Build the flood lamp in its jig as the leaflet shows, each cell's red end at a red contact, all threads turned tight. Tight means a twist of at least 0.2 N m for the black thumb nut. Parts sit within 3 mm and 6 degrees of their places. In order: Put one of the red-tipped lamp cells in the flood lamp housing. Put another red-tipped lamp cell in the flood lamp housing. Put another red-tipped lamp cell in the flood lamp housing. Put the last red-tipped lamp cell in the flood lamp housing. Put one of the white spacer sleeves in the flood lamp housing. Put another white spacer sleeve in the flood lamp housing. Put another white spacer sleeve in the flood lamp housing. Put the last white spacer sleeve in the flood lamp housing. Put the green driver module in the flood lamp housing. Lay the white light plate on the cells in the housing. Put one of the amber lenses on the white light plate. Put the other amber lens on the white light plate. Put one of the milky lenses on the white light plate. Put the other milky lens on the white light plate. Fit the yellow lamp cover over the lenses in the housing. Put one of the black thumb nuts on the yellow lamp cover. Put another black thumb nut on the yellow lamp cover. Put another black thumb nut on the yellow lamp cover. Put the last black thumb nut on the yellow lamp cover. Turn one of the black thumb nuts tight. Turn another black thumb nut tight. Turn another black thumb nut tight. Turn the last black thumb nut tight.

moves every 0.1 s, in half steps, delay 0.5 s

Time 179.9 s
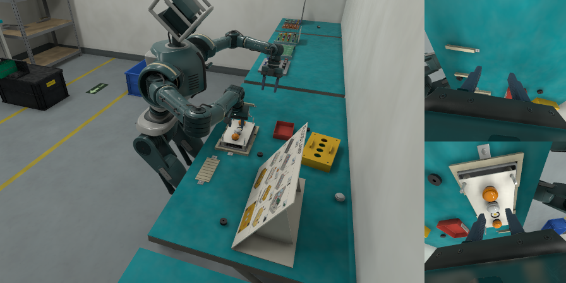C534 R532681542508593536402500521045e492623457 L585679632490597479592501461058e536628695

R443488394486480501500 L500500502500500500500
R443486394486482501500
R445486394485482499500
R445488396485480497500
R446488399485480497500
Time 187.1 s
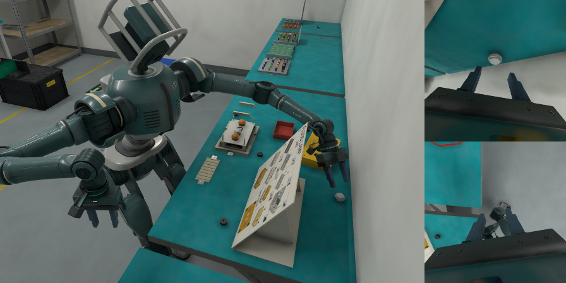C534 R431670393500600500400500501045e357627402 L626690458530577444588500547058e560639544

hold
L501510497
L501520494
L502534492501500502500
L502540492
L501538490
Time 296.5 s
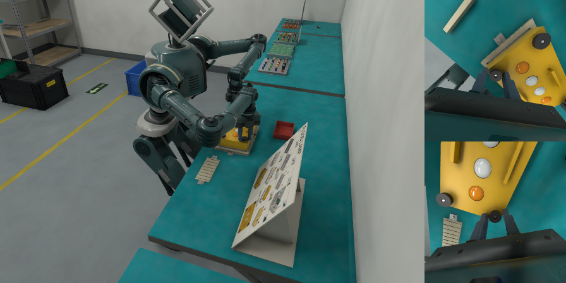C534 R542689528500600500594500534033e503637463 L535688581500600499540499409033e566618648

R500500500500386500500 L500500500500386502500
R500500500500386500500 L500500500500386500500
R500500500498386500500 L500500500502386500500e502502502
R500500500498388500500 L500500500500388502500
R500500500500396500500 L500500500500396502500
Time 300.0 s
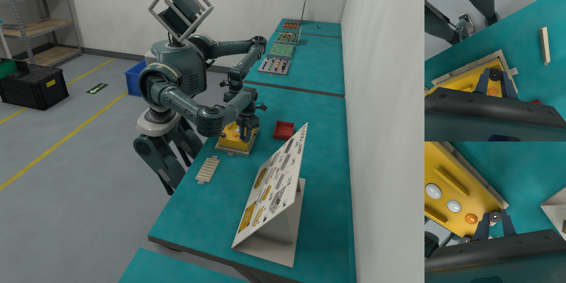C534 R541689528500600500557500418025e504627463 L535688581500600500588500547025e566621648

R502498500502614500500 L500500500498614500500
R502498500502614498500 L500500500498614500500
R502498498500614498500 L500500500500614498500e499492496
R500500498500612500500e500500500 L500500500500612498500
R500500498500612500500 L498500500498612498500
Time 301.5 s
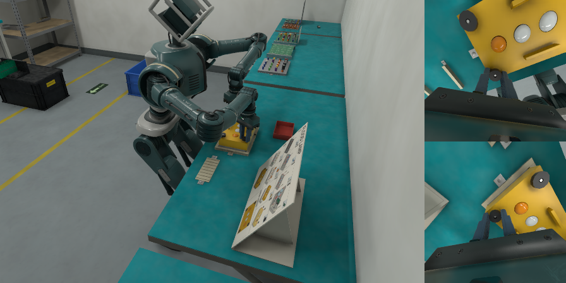C534 R542689528500600500441500581025e503632463 L535688581500600499412500452025e566617647

R500500500502612500500 L500500500500452500500
R500500500500612500500 L500500500500412500500
R500500500500614500500 L500500500500392502500
R500500500500606500500e500504500 L500500500500386502500e498502500
R500500500500566500500 L500500500502386502500
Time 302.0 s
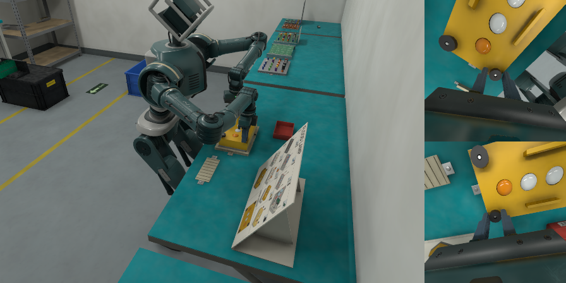C534 R542690528500600500541500591025e503634463 L535688581500600500401500490033e566616647

R500500500500524500510 L500500500502388502500
R500500500500504500508 L500500500500388502500
R500500500500492500500 L500500500500388500500e500500502
R500500500500454500500 L500500500500386500500
R500500500500412500500 L500500500500386502500
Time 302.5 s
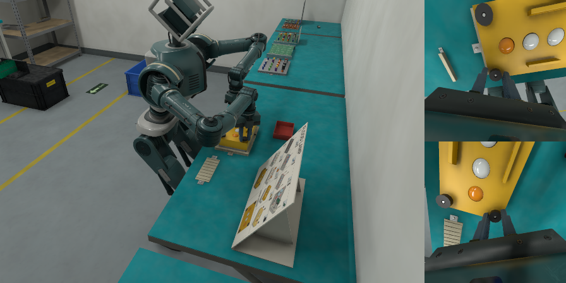C534 R542690528500600500599500517025e503637463 L535688581500600500442500419033e566617647

R500500500500392500500 L500500500500386502500
R500500500500388500500 L500500500502388502500e500504498
R500500500500386500500e502490500 L500500500502388502500
R500498500498386500500 L500500500500386502500
R500498500498388500500 L500500500500388500500
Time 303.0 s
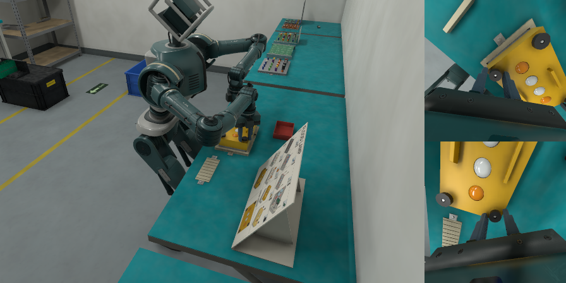C534 R542690528500600500594500535033e503636463 L535688581500600499541499409033e566618647

R500502500500388500500 L500502500500388500500
R500500500500386500500 L500500498500386502500
R498500500500386500500 L498500500500386502500e500502502
R500500500500388500500 L500500500502388502500
R500500500500396500500 L500500500502396502500
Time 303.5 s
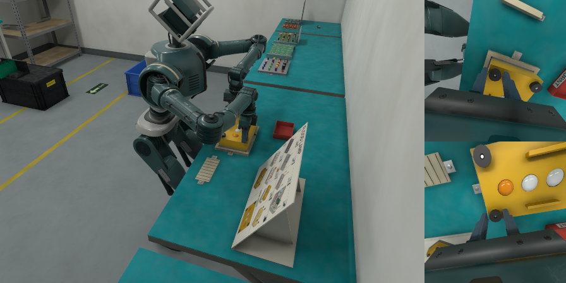C534 R542689528500600499518501598033e503634463 L535688581499600500599500489033e566620648

R500500500500432500500 L500500500500432500500
L500500500500476500500
L500500500
hold
R500500500500492500500 L500500500500492500500
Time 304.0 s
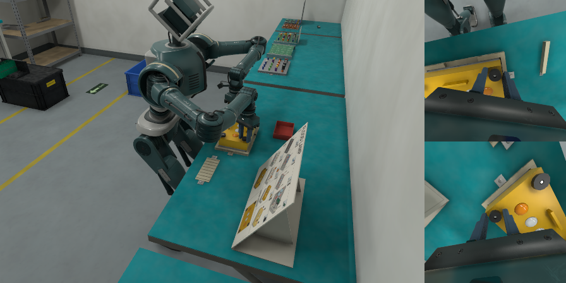C534 R542689528500600500424500565033e503632463 L534689581500600500560500580033e566622648

R500500500498454500500 L500500500500454500500
R500500500498412500500 L500500500500412500500e500498502
R500500500500392500500 L500500500500392502500
R500500500500388500500 L500498500500388502500
R500500500498388500500e505486503 L500500500502388502500
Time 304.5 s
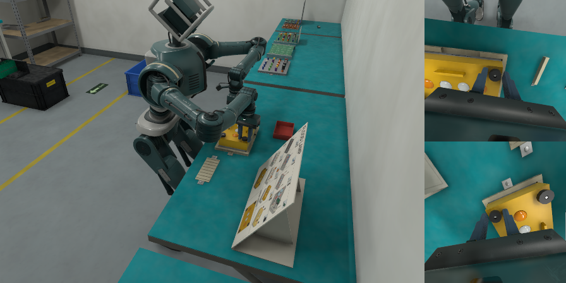C534 R542689528500600500413500549033e503632463 L534689581500600500542500591033e566623648

R500500500498386500500 L500500500502394502500
R502500500500388500500 L500500500500434502500e500500500
R500500500500388502500 L500500500500474500488
R500500500498388500500
R500500500498386500500 L500500500500508500500
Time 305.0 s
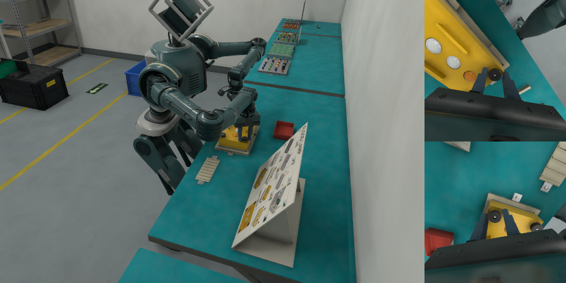C534 R541690528500600500405500467033e503631463 L535688581500600499461501592033e566624649

R500500500500386500500 L500500500500548500500
R500500500500386500500 L500500500500590500500
R500500500498386500500 L500500500500610498496
R500500500498396500500 L500500500498612498500e500492500
R500500500500434500500 L500500500498612498500
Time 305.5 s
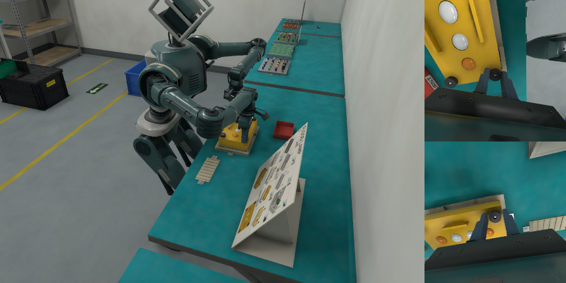C534 R542690528500600500480500402033e504628463 L535688581500600500428500569024e566624648

R500500500500476500488 L500500500498612498500
L500500500500614498500e500490498
R500500500500508500500e500498498 L500500502500612498500
R500500500500548500500 L500500502498612498500
R500500500500588500500 L500500502498612498500
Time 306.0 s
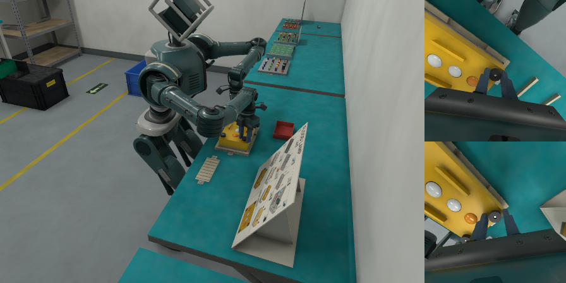C534 R542689528500600500571500430033e504627463 L535688581500600500504500600024e566623648

R500500500500610500495 L500500500500614498500e502490498
R500500500500612500500 L500500500500612498500
R500500500502612500500 L500500500500612500500
R502500500502614498500 L500500500500614500500
R502500500500614500500 L500500500500614498500
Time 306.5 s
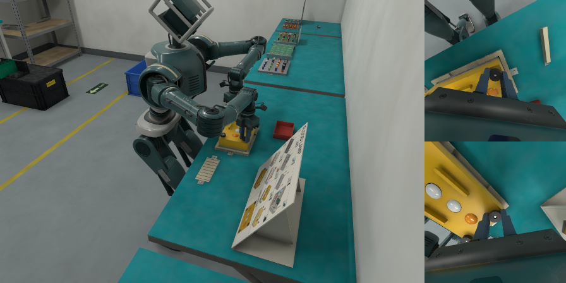C534 R542690528500600500557500418025e504627463 L535688581500600499588500547024e566621648

R500500500500612500500 L498500500498612498500e497490497
R500500500500614498500 L498500500498614498500
R500500500502614498500e498502498 L498500500500614498500
R500500500502612500500 L498500500500612498500
R500500498502612500500 L498500500500612498500
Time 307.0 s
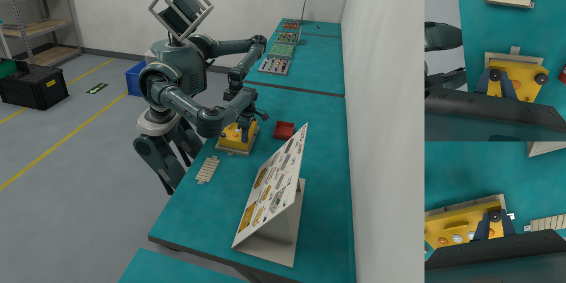C534 R542690528500600500458500409025e504628463 L535689581500600500585500447023e566620648

R500500498500614500500 L498500500500614500500
R500500498500614500500 L498500502500614500500
R500500498500614500500 L498500502498614498500e498492502
R500500498500612500500 L498500502498614498500
R500500498500614500500 L498500502500614498500
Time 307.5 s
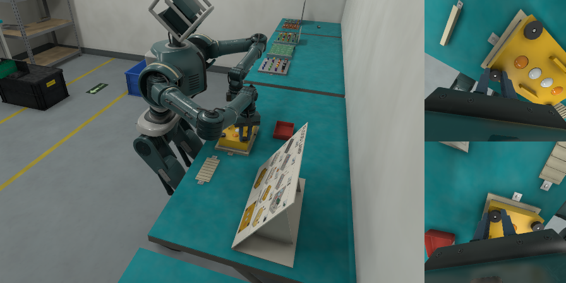C534 R542690528500600500400500490025e503630463 L535689581500600500498500400023e566618647

R500500498500614500500 L498500502500606500500
R500500498500614500500 L498500502502566500500
R500500498500612500500e500502500 L500500502502524500510
R500500498500612500500
R500500500500614500500 L500500502500492500500e498494498
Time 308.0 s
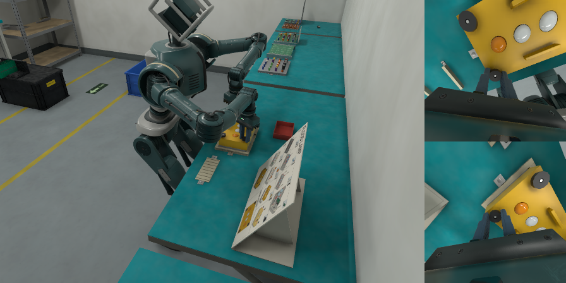C534 R542690528500600500441500581025e503632463 L535689581500600499412500452023e566617647

R500500500500614500500 L500500500500454500500e500494502
R500500500500612500500 L500500500500412500500
R500500500500612500500 L500500500500390502500
R500500498500606500500 L498500500500388502500
R500500500500568500500 L500500500502386502500e500498498
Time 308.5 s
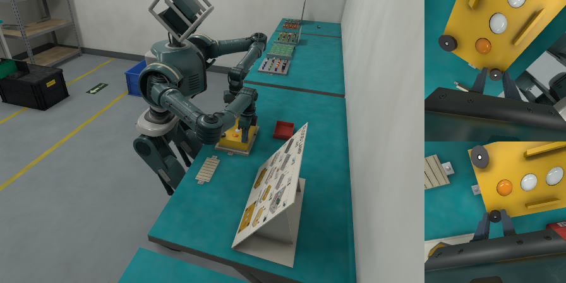C534 R542690528500600500540500591025e503634463 L535689581500600500401500490033e566617647

R500500500500524500510 L500500500502388502500
R500500500500504500509 L502500498500388500500
R500500500500492500500 L500500500500388500500
R500500500500452500500e499486496 L500500500500386502500
R500500500500412500500 L500500500500388502500
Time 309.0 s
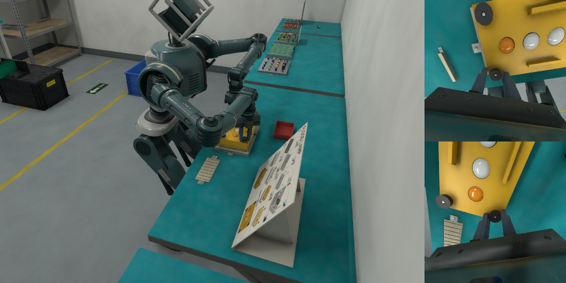C534 R542690528500600500599500516025e503637463 L534689581500600499442499419033e566618647

R500500500500392500500 L500500500500388502500
R500500500500388500500 L500500500500388502500e498502498
R500500500500386500500 L500500500500386502500
R500500500500386500500e500488498 L500500500502386502500
R500498500500386500500 L500498500502386502500
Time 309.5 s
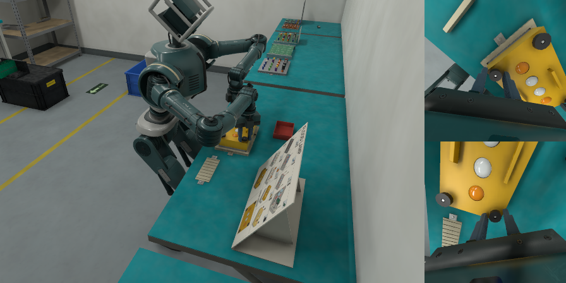C534 R542690527500600500594500535034e503636463 L535689581500600500541500409033e566619647

R500500500500388500500 L500500500500388500500
R500502500498388500500 L500502500500388500500
R500500500498388500500 L500500500500388502500
R500500500500386500500 L500500500500386502500
R500500500500396500500 L500500500502394502500e502504498
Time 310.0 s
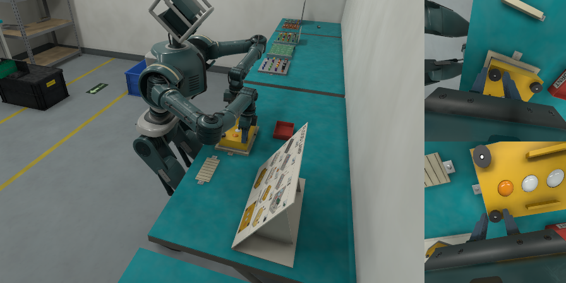C534 R542690528500600500518500598034e503634463 L535688581499600500599501489033e566620648

R500500500500434500500 L498500500502434502500
R500500500500474500500 L500502500500476500500
L500502500
hold
hold
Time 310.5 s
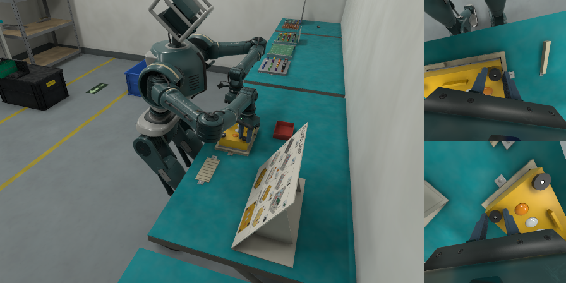C534 R542690528500600500424500565034e503632463 L535689581500600499560501580033e566623649

hold
R500500500500454500500 L500500500500454500500
R500500500500408500500 L500500500502408502500
R500500500500390500500 L500500500502388502500
R500500500498388500500 L500500500500386502500e498508502
R500500500498386500500 L500500500500386500500
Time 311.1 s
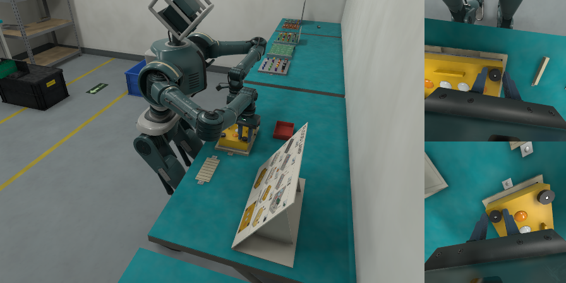C534 R542690528500600500413500549034e503631463 L534689581500600499543501590033e566623648

R500500502500386500500 L500500500500396500500
R500500500500386500500 L500500500500432502500
R500500500498388500500 L500500500500474502487
R500500500498388500500
R500500500498386502500e502490500 L500500500500508500500
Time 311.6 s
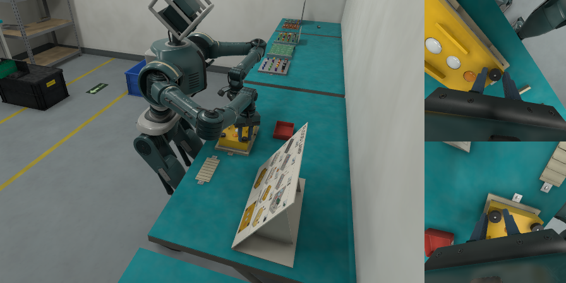C534 R542690527500600500405500468034e503630463 L535689581500600499461500592033e566625649

R500500500500386500500 L500500500500548500500e502486498
R500500500500386500500 L500500500500590498500
R500500500498388500500 L500500500500608498496
R500500500498396500500 L500500500500612498500
R500500500500432500500 L500500500498614498500
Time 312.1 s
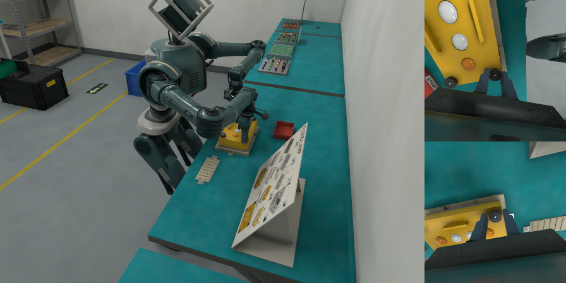C534 R542690528500600500480500402034e503628463 L535689581500600499428500569024e566627649

R500500500500474500487 L500500500498612498500e502486500
L500500500498612498500
R500500500500510500500 L500500502500614498500
R500500500500548500500 L500500502500614498500
R500500500500588500500e500500500 L500500502500614498500e500486498
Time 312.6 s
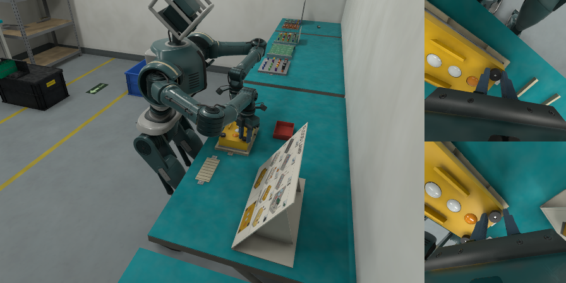C534 R542690528500600500571500429034e504626463 L535689581500600500504500600024e566624648

R500500500500610500500 L500500502500612498500
R502500500500612500500 L500500502500612498500
R502500500502612500500 L500500502500614498500
R502500500502614498500 L500500502500614498500
R502500500500614498500e500504500 L500500502500614498500e499490494
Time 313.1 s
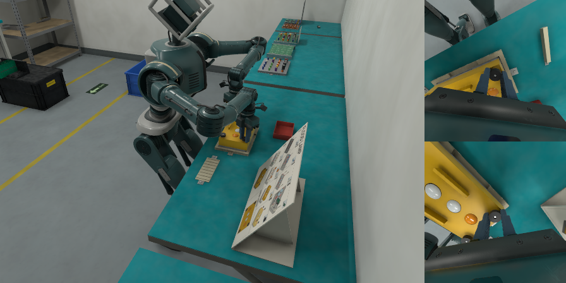C534 R541690528500600500557500418024e504627463 L535689581500600500589500547024e566622648

R502500500500612500500 L500500502500612498500
R502500500502614500500 L500500502500612498500
R502500498502614500500 L500500502500612498500e500490498
R502500498500614498500 L500500502500614498500
R502500498500614498500e498504498 L500500502500614498500
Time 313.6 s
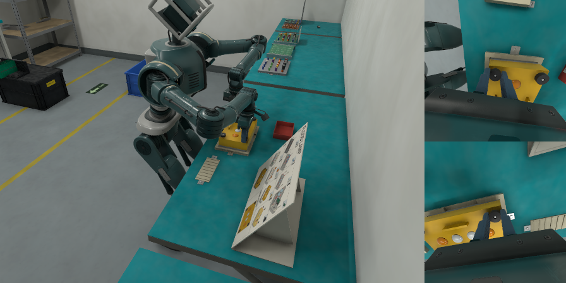C534 R541690528500600500458500409024e504628463 L534689581500600500585500447023e566620648

R500500498500612498500 L500500502500612498500
R500500498500612500500 L500500502500612498500e500486500
R500500498500612500500 L500500502500614498500
R500500498500614500500 L500500502500614498500
R500500498500614500500e497500497 L500500502500612498500
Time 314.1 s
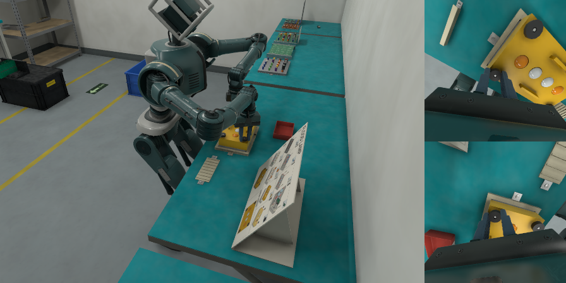C534 R542690528500600500400500491024e503630463 L534689581500600500497500400023e566617647

R500500498500612500500 L500500502500604498500
R500500498500614500500 L500500502500568500500
R500500498500612500500 L500500502500524500510
R500500498500614500500
R500500498500614500500 L500500500500492500500
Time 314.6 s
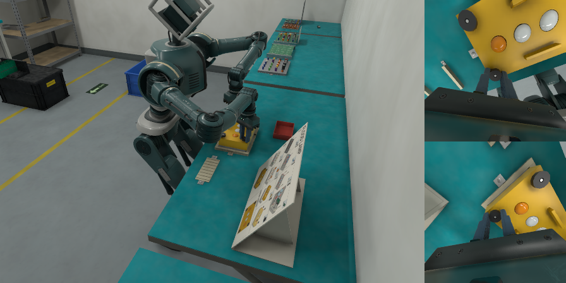C534 R542690528500600500442500581024e503633463 L534689581500600499412500452023e566615646

R500500500500612498500 L500500498502454500500e501498494
R500500500500612498500 L500500498502412502500
R500500500502614500500 L500500500500392502500
R500500500502604500500 L500500500500388500500e500506500
R500500500500566500500 L500500500500388502500
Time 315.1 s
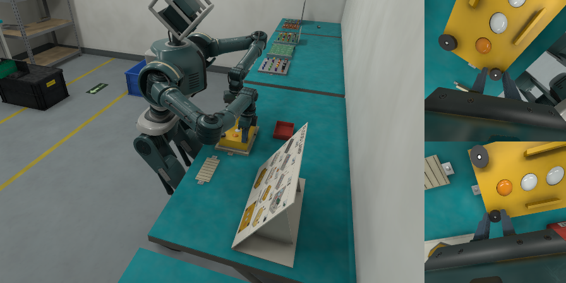C534 R542690528500600500541500591024e503634463 L535689581500600499401500489033e566615647

R500500500500526500510 L500500500500388502500
L500500500500386502500e500506502
R500500500500492500500 L500500500502386502500
R500500500500452500500 L500502500502388502500
R500500500500410500500 L500502500500388502500
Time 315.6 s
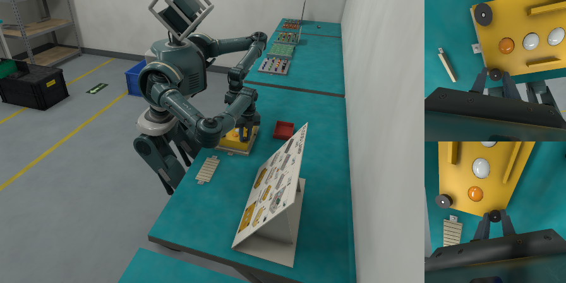C534 R542690528500600500599500517024e502638464 L534689581500600500441500419033e566616647

R500500500500392500500 L500500500500386500500e501502504
R500500500500388500500 L500500500500386500500
R500500500500388500500 L500500500500388502500
R500500500498386500500 L500500500500388502500
R500500500498386500500 L500500500502388502500e500506498
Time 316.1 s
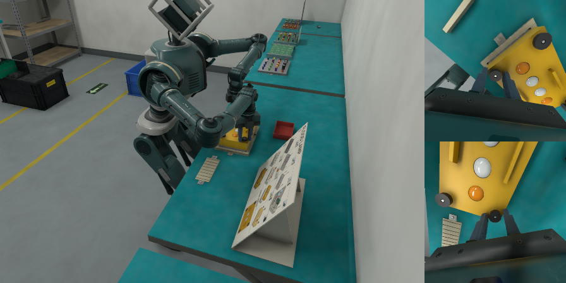C534 R542690528500600500594500535034e502638464 L534689581500600500540500409033e566618647

R500500500500388500500e501484496 L500500500502388502500
R500500500500388500500 L500498500500386502500
R500496500500386500500 L500498500500386500500
R498502500500386500500 L500502500502388500500
R502500500500394500500 L500500498502394502500
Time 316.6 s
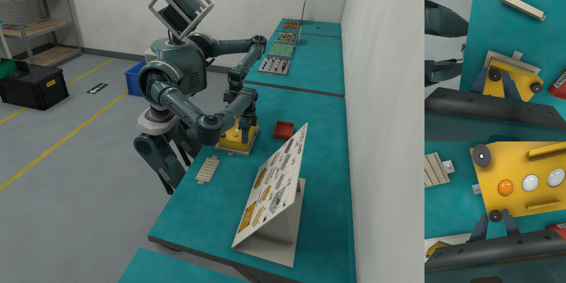C534 R542690528500600500518500598034e503635463 L535689581500600499599500489033e566620648

R502500500500434500500 L500500500500434502500
L500500502500474500500
hold
R500500500500500500500
hold
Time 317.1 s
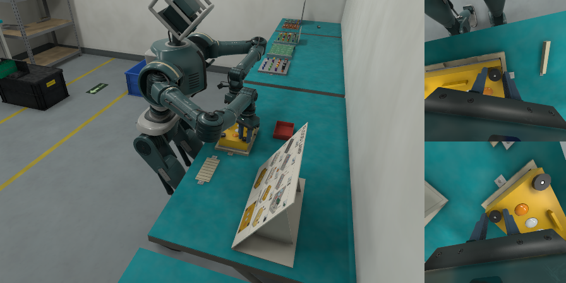C534 R541690528500600500424500565034e503632463 L535689581500600500560500580033e566622648

R500500500500492500500 L500500500500494500500
R500500500500454500500 L500500500500454500500
R500500500498414500500 L500500500500412502500e500502500
R498500500498392500500e502486500 L500500500500392502500
R498500500500388500500 L500500500500388502500
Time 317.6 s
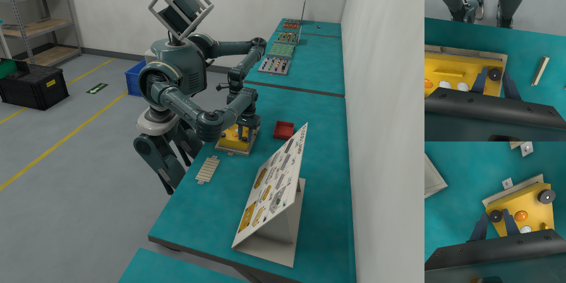C534 R542690528500600500413500549034e503631463 L535689581500600500543500590033e566623648

R500498500500388500500 L498500500500388502500
R500502500498388500500 L500502500502396502500
R500500500498388500500 L500500500502434500500
R500500500500388500500 L500500498500476500466
R500500500500386502500 L500500500500496500500
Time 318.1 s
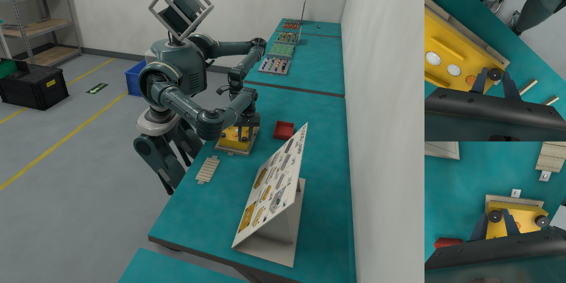C534 R542690528500600500401500487034e503630463 L535689581500600500480500598033e566624648

R500500500498386502500e502490500 L500500500500508500500
R500500500498386500500 L500500500500544500500
R500500500500388500500 L500500500500584498500
R500500500500386500500 L500500500500604498500e502488500
R502500500500394500500 L500500500498608498500
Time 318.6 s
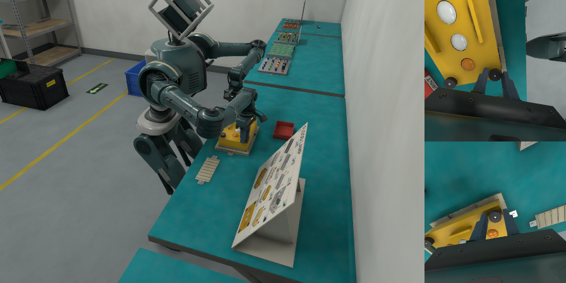C534 R542690528500600500460500408034e503628463 L534689581500600500428500569025e566626649

R500500500500434500500 L500500500498606498500
R500500500500476500466 L500500500498606498500e500488500
L500500500500606500500
R500500500498508500500 L500500500500608500500
R500500500500544500500 L500500500498606498500
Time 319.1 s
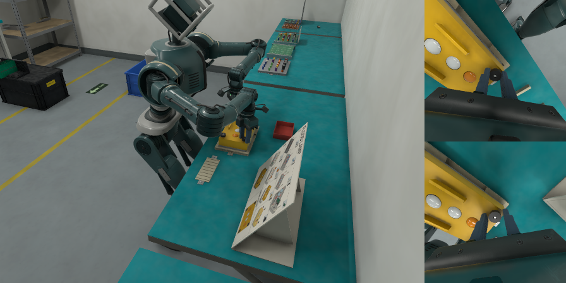C534 R542690528500600500560500420034e504626463 L534689581500600500480500598023e566625648

R500500500500584500500 L500500500498608498500e500486502
R500500500500604500500 L500500500498608498500
R500500500500606500500 L500500500500608498500
R500500500502608498500e497500497 L500500500500608498500
R500500500502606498500 L500500500500606498500e502488498
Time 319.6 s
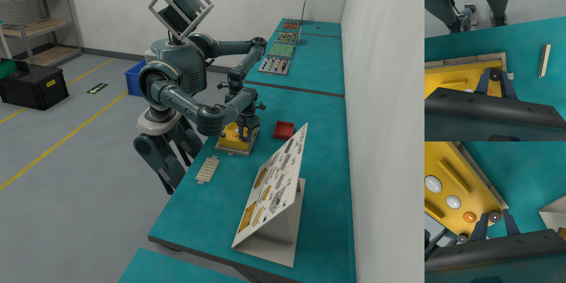C534 R542690528500600500570500429034e504626463 L534689581500600500571500571023e566623648

R500500500502606500500 L500500500500606498500
R500500500502608500500 L500500500498608498500
R500500500502608500500 L500500500498608498500
R500500500502608500500 L500500500498608498500
R500500500502606500500 L500500500498606498500
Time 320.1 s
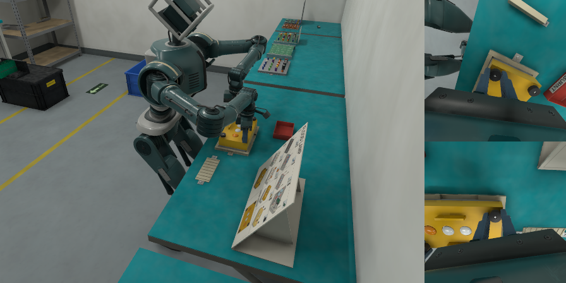C534 R542690528500600500483500401025e504627463 L534689581500600500598500479023e566620648

R500500498502608500500 L500500500498608498500e498488500
R500500498502608498500e498508498 L500500500498608498500
R500500498500608498500 L500500500498608498500
R502500500500608498500 L500500500498610498500
R502500500500608498500 L500500500498604498500
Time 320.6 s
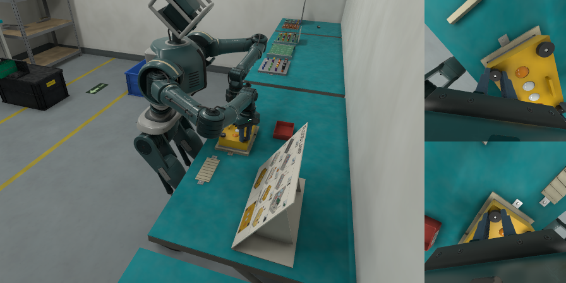C534 R542690528500600499408499460025e504628463 L535689581499600500537500407023e566618647

R502500500500606498500 L500500500498568500500
R502500500500606498500 L500500500500528500500
R502500500500608498500 L500500500500508500500
R502500498500608498500
R502500500500608498500
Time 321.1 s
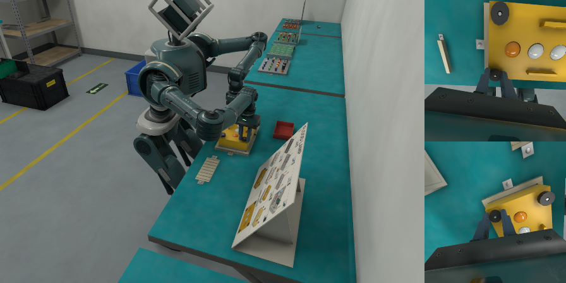C534 R541690528499600500416500555025e503631463 L535689581500600500445500417024e566616646

R502500500500608498500
R502500500500608498500e500502500
R502500500500600498500
R498500500500564500500
R498500500500524500500
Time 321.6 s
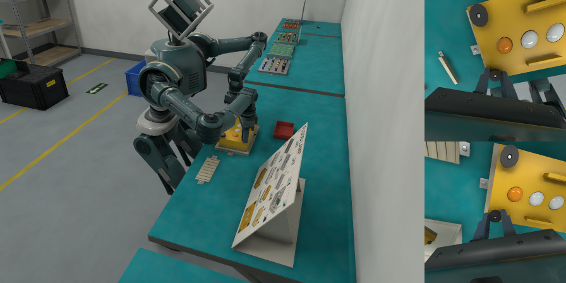C534 R541690528499600500499500600025e503634463 L535689581500600500429500430025e566616646

hold
hold
R500502500500534500500 L500500500498534500500
R500502500502562500500 L500500500498562498500e498492498
R500502502502550500500 L498500500500550498500
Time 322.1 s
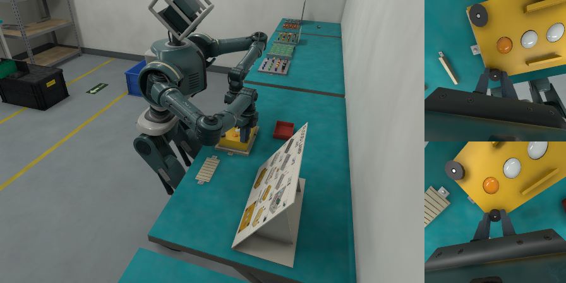C534 R542690527500600500569500572023e503635463 L535689581500600500429500430025e566616646

hold
R500500502500508500500 L500500500500504502500
hold
hold
R500502502502536500500
